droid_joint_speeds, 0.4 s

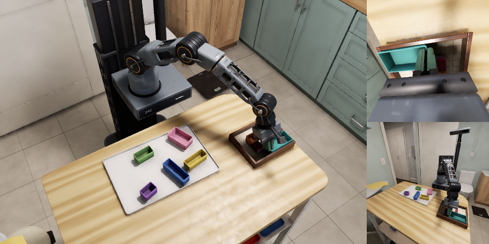R joints -23 51 65 -8 46 29, 662 234 914, 34 3 -94, -1 -100 -4, 3. Torso joints 467. Base. Camera 1104 -433 1930, -54 34 -77, 53 85 0

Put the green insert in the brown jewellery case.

[0.00, 0.00, 0.00, 0.00, 0.00, 0.00, 0.85, 0.000, 0.000, 0.000, 0.000]
